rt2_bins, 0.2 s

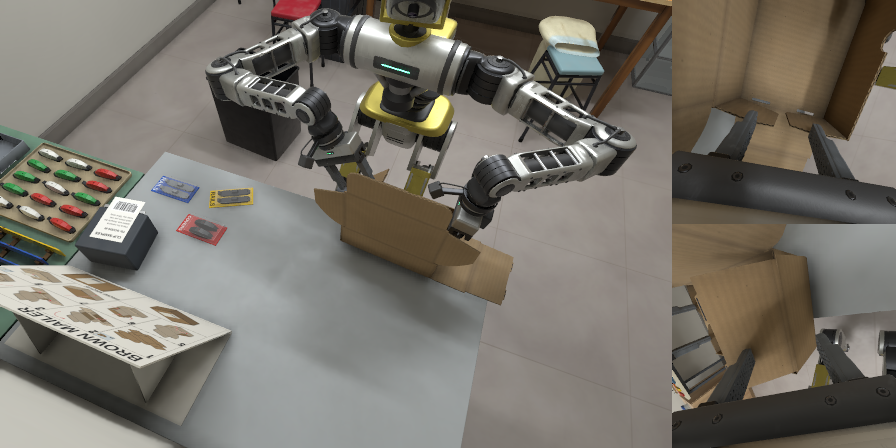R 386 25 913, 2 54 -84, 4 -84 -54, 74. L 408 266 890, 1 -14 -99, -100 -4 -1, 62. Base. Camera 957 233 1630, -51 -23 -83, -44 90 2

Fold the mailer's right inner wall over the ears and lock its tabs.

0 137 142 119 112 108 126 84 128 128 128 128 128 128 108 128 128 128
